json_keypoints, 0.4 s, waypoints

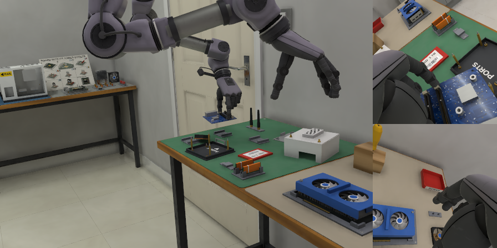R 400 -300 303, 0 0 -100, 100 0 0, 96, tips 15 -12 123, 26 105 124, 5 106 125, -16 106 122, -40 102 103. L 266 327 111, -9 2 -100, -42 90 5, 48, tips 14 -3 124, 24 -87 126, 5 -45 63, -12 -43 56, -28 -40 51. Base. Camera 188 -1139 475, -5 96 -26, 100 3 -7
{"right": {"points": [400.1, -299.7, 422.9, 342.2, -299.7, 302.9, 458.2, -299.6, 302.9], "thumb": [15.0, -12.1, 123.1], "index": [25.9, 105.4, 124.4], "middle": [5.0, 106.3, 125.3], "ring": [-16.1, 106.2, 121.7], "little": [-39.7, 102.0, 103.2]}, "left": {"points": [276.3, 325.3, 230.9, 251.6, 358.0, 113.1, 280.3, 296.6, 109.6], "thumb": [13.7, -3.3, 124.3], "index": [24.2, -87.4, 125.7], "middle": [5.0, -44.9, 62.7], "ring": [-11.8, -42.8, 55.9], "little": [-27.7, -39.9, 51.1]}, "base": [0.0, 0.0, 0.000]}

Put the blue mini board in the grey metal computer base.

{"right": {"points": [400.0, -300.0, 422.9, 342.1, -300.0, 302.9, 458.1, -299.9, 303.0], "thumb": [15.0, -12.0, 123.1]}, "left": {"points": [246.1, 247.1, 220.5, 241.6, 280.0, 102.2, 229.8, 228.3, 100.2], "thumb": [19.2, -37.3, 120.2], "index": [21.4, -56.0, 120.4], "ring": [-11.7, -42.8, 56.0], "little": [-27.6, -40.4, 51.1]}, "base": [-0.1, -0.2, 0.000]}
